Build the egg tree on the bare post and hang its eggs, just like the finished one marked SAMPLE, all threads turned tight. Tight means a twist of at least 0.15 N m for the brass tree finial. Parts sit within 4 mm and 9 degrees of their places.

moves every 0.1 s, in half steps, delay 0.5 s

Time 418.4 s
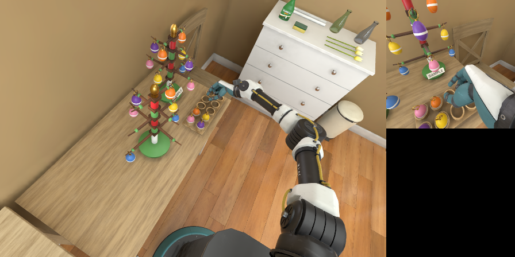C557 R555691416436575482473500596006t515532624i515563625m506543574r490541566l478539559e618631328

Rt499504500i500495500
Rt500504500i501495500
Ri500497500
Rt501505499i501494498m500500499r500500499l501500499
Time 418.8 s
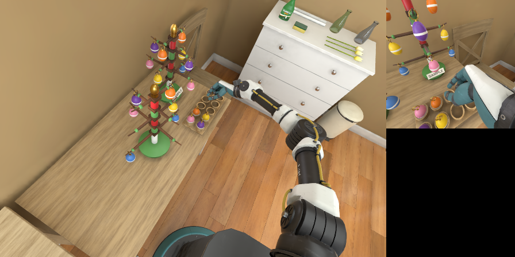C557 R555691416436574482473500596000t515536624i516558626m506543574r490541566l478539559e618631328

Rt501505498i501493498m500500497r500500497l501500498
Rl501500497
Rm500500497r500500497
Rm500500497r500501498l500501498
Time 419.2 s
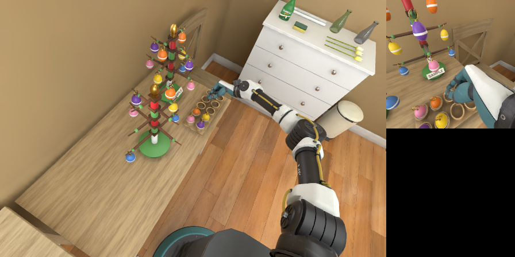C557 R555691416436574482473500596000t515540625i517553626m506543574r490541566l478539559e618631328

R500496494t500505499i500496499
R503500489500496500500t500496500i499505501m500499500r500500501l500500501
R509508484500492500500t500483501i499520502m500500503r500500502l500499502
R519518473500484500500t500476500i498528501m500500505l500498503
R525526462500476500500t500479500i498527500r500500502l500499502
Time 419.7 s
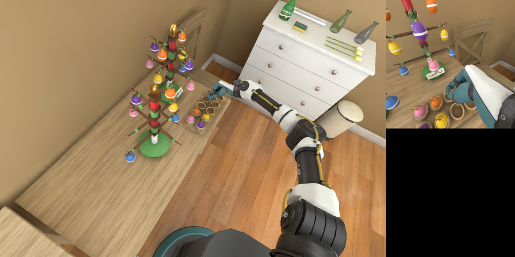C557 R555691416436574482473500596000t515540624i517551625m506544571r490540562l479539556e618631328

R529528458500472500500t500489499r500500502l500500502
R528526459500474500500i500505498
R519518467500480500500r500499501
R511510477500488500500r500499501
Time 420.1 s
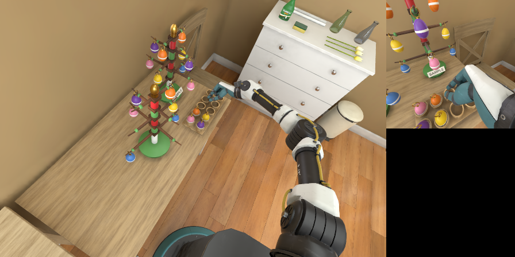C557 R556693414436574479469500595006t515531625i516559627m506543571r490541563l479539557e618631328

R506502486500494500500
hold
hold
hold
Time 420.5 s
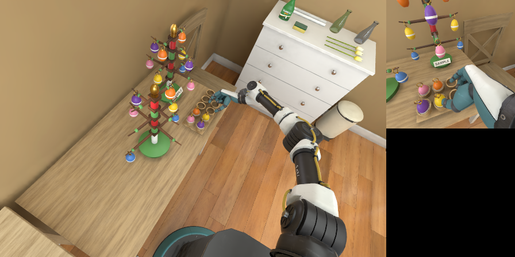C557 R562700407441574469453500588031t515515624i515579626m506543574r490541565l478539559e617633328

hold
hold
hold
R493502493
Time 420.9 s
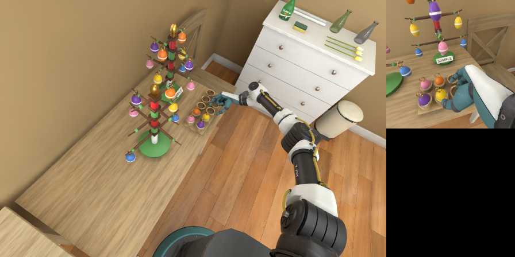C557 R563701405442574466449500586031t515515624i515579626m506543574r490540566l478539560e616635328

R489512488500502500500
R480526483500504500500
R476536482500506500500
R473540479
R476536482
R481528485
R487518488
R493506493
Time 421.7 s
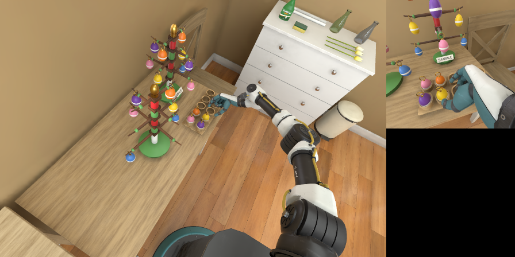C557 R561704404442574467451500587031t515515624i515579626m506543574r490540566l478539560e616637327

hold
hold
hold
hold
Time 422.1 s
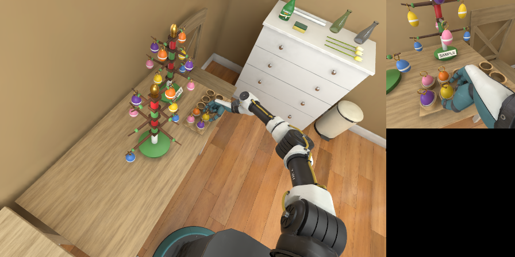C557 R556713401441574468452500588031t515515624i515579626m506543574r490540566l478539560e614644325

hold
R500494497
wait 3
Rt500505500i500495500
hold
Ri500495500
Rt500504500i500494500
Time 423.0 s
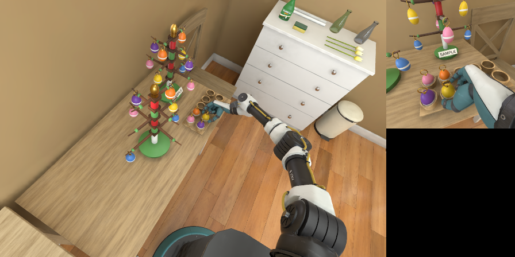C557 R555714401441574468452500588031t515515624i515579626m506543574r490540566l478539560e614644325

Rt500504500i500494500
Ri500494500
Rt500501500i500498500
Rt500504499i500495499m500500498r500501498l501500498
Rm500500497r500500497
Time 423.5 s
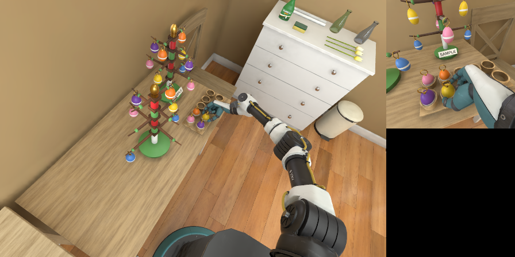C557 R555714401441574468452500588024t515519624i515574626m506543574r490540566l478539560e614644325

Rt500506499i500494499m500500497l501500497
Rm500500497r500500497
Rm500500497l500501498
hold
R500494497
R500482497
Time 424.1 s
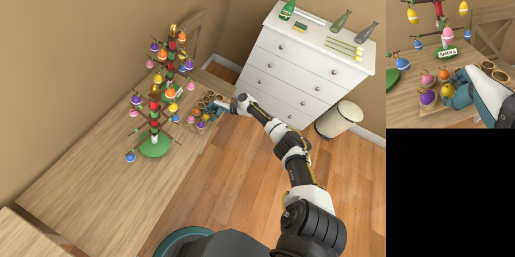C557 R555714401441574468452500588021t515521624i515570626m506543573r490540564l479539558e614644325

R500466497501502499500
R501438501501504499500
R501418510500508500500
R500414530500516500500i501495499r500501499
R496426549500526500500
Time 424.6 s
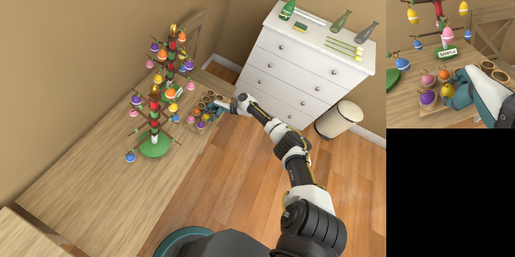C557 R555713401441574468452500588020t515522624i515570626m506543569r490540562l479540555e614644325

R496442565500532500500
R496454573500536500500
R499464571500536500500
R496468562501534501500
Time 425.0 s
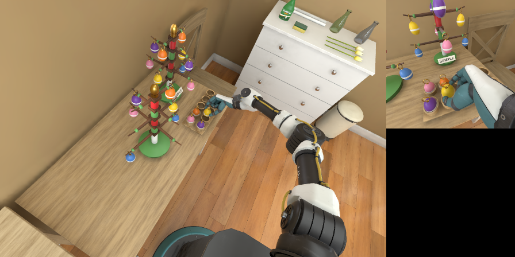C557 R555699404440575472458500591020t515522624i515569626m506543569r490541561l479540555e620630327

R497476545501526501500
R497484527500518500500
R497490511
R499494501
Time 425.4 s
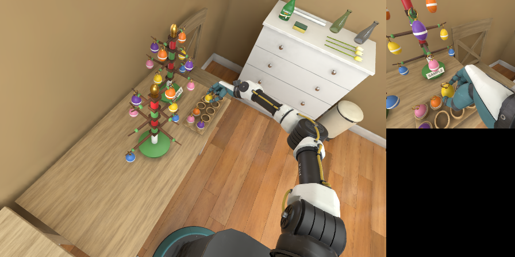C557 R555690419435575486480501598020t515522624i515569626m506543569r490541561l479540555e618631328

hold
hold
hold
hold
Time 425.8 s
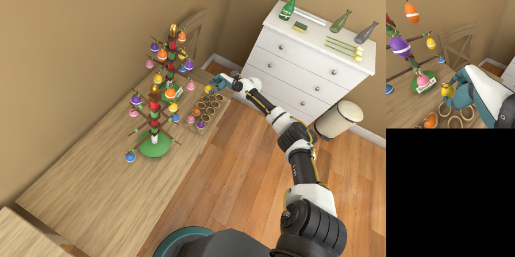C557 R554687427433574495493501600020t515522624i515569626m506543569r490541561l479540555e613636328

B500501500
B497507500
B492519500
B487532500
B484542500
B481549501
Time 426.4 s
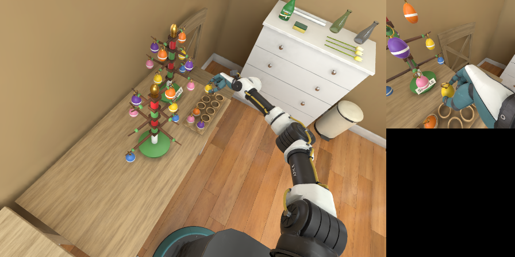C557 R554687427433574495493500600020t515522624i515569626m506543569r490541561l479540555e613637328

R502492487 B480550501
B481547500
B485540500
R502504506 B488531500
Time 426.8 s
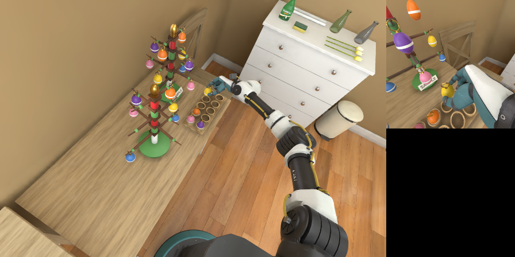C557 R553688421433574494493501600020t515522624i515569626m506543569r490541561l479540555e613636320

B493519500
hold
R499502501500500500500
hold
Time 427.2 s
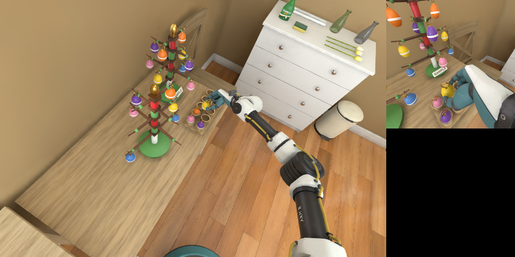C557 R550686396434575495493500600020t515522624i515569626m506543569r490541561l479540555e609636298

hold
R498488491
hold
hold
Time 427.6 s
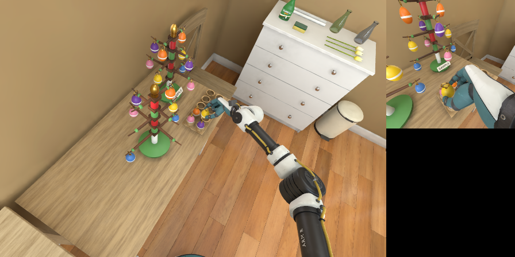C557 R549686386433574495493500600020t515522624i515569626m506543569r490541561l479540555e606637289

hold
hold
hold
hold
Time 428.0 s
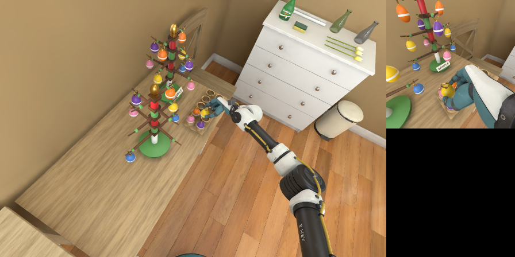C557 R548687388433574495493500600020t515522624i515569626m506543569r490541561l479540555e608636289

R489500488
R478506482499502499500
R459516469497506500500
R446524460497510500500
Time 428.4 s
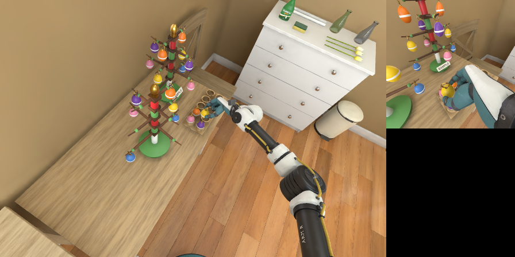C557 R549687388433574495493500600020t515522624i515569626m506543569r490541561l479540555e607637289

R436528449497512500500
R438526445497512500500
R441524443497514500500
R446524439497518500500
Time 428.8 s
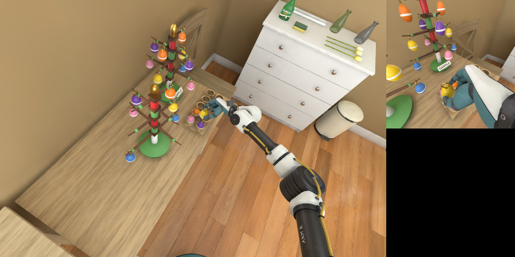C557 R547688387433575495493501600020t515522624i515569626m506543569r490541561l479540555e607638288

R449522430500520500500
R452522422500524500500
R457522410501528501500
R459518400503532500500
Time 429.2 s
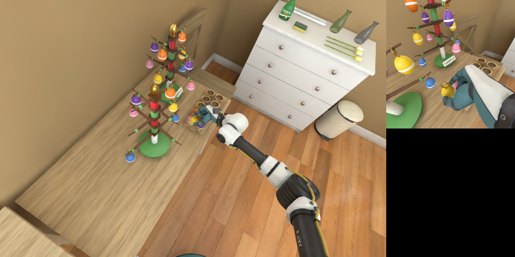C557 R533694377433575499502503600020t515522624i515569626m506543569r490541561l479540555e607649283

R467514393504536499500
R471506395504538499500
R469496402504540499500
R458486414503540500500
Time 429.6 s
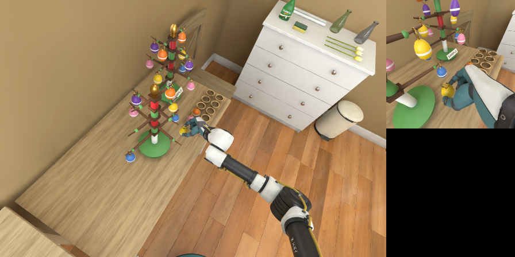C557 R524699366434575506514504599020t515522624i515569626m506543569r490541561l479540555e607658277

R445474429503540500500
R433464439501538499500
R422452451501538499500
R413444462501540499500
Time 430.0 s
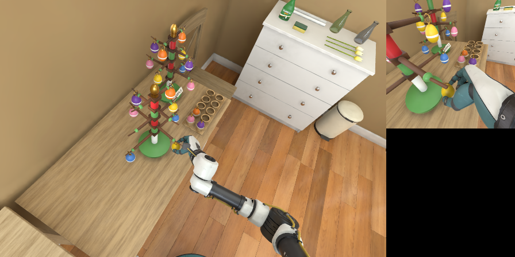C557 R517703346438575524538502592020t515522624i515569626m506543569r490541561l479540555e601674262

R407436473501538499500
R403430482500536500500
R404426489500534500500
R410428495500532500500
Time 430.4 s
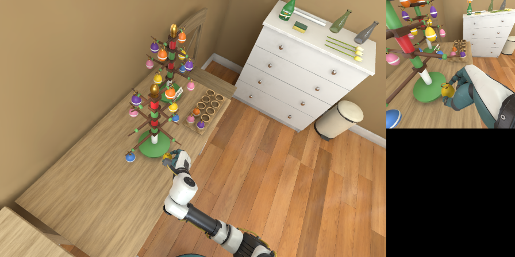C557 R507699331447574542563500578020t515522624i515569626m506543569r490541561l479540555e578686244

R415430498500528500500
R423436501500524500500
R445452501499518501500
R467470502500510503500
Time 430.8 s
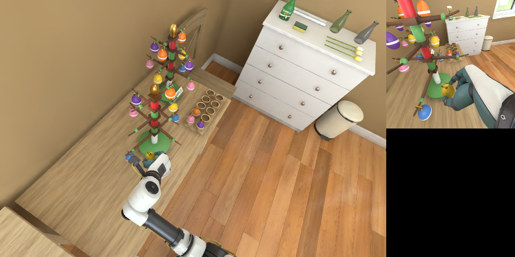C557 R489687327461574555581500558020t515522624i515569626m506543569r490541561l479540555e545681238

R486486499
R496492498500500500500
hold
hold
